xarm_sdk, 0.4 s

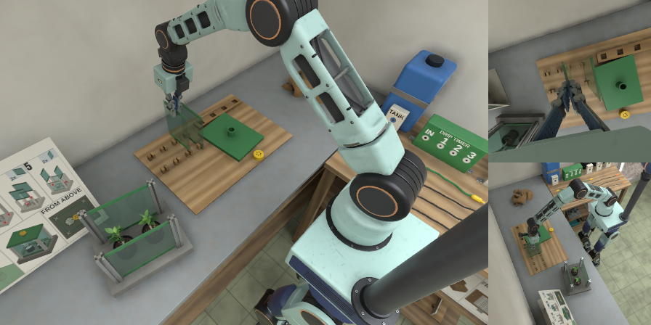R 673 26 209, 17 1 -99, 0 -100 -1, 3. Base. Camera 35 426 869, 39 -48 -78, -73 -69 6
arm.set_servo_cartesian([673.1, 25.6, 208.6, -179.4, -9.7, -0.3])
arm.set_gripper_position(17)
base.move(0.0, 0.0, 0.0)

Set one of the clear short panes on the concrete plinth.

arm.set_servo_cartesian([661.5, 100.2, 261.4, -179.6, -9.4, -2.1])
arm.set_gripper_position(0)
base.move(-0.1, 0.2, 0.0)
